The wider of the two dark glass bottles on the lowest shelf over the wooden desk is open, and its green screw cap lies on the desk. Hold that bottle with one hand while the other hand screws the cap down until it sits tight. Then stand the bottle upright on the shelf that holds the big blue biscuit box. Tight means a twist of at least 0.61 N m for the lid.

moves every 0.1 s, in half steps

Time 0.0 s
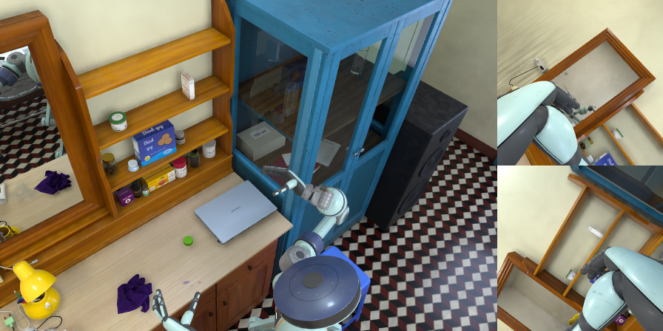C547 R533794504406488469470487595096t515488623i521606624m504606625r487607622e619872530 L460800392497493600599512504096t515512623i521394624m504394625r487393622e477885325

R504500499 L503500500
R504494502 L503494500
R504484502e493472507 L504482499e503496503
R503470500e493458507 L506468500e503482503
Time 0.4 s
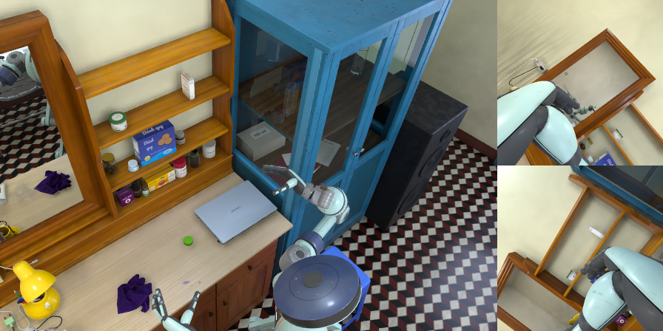C547 R533791504406488469470487595096t515488623i521606624m504606625r487607622e619870530 L460798392497493600599512504096t515512623i521394624m504394625r487393622e477884325

R504456499e491444508 L506454500e503470503
R506446500e491434508 L503446500e500462503
R504444502e491432508 L503444500e498460504
R503456500e491444508 L503456500e501470504
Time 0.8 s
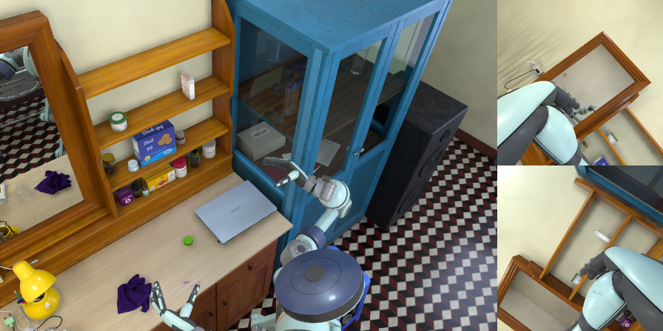C547 R533780504406488469470487595096t515488623i521606624m504606625r487607622e619859530 L460787392497493600599512504096t515512623i521394624m504394625r487393622e476873325

R503460500e491448508 L504460499e503474503
R504460502e491450508 L504460499e503474503
R506462500e493450507 L506460500e503476503
R504462499e493448507 L506458500e503474503
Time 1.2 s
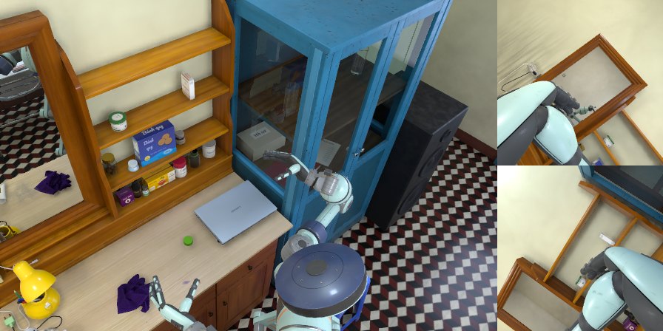C547 R533772504406488469470487595096t515488623i521606624m504606625r487607622e619851531 L460779392497493600599512504096t515512623i521394624m504394625r487393622e476864325

R503458500e491446508 L503456500e503472503
R504462502e493450507 L503462500e504476502
R504474502e494462505 L503474500e507490502
hold
